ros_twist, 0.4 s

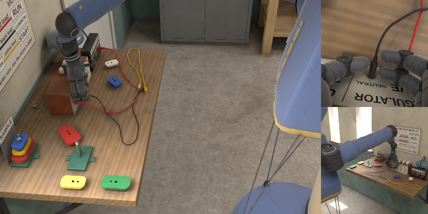R 928 35 45, -10 -2 -100, -28 96 1, 15, tips 0 -20 159, 15 18 160, -15 17 159. Base. Camera 232 1197 1057, 23 -73 -64, -96 -27 -4

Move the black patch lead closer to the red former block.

twist: {linear: {x: -0.020, y: -0.001, z: 0.037}, angular: {x: 0.00, y: -0.02, z: -0.09}}
gripper: {position: 0.016}
thumb: {thumb_x: 0.000, thumb_y: 0.004, thumb_z: 0.000}
index: {index_x: 0.000, index_y: 0.000, index_z: 0.000}
middle: {middle_x: 0.000, middle_y: 0.000, middle_z: 0.000}
cmd_vel: {linear: {x: -0.001, y: 0.000}, angular: {z: -0.001}}
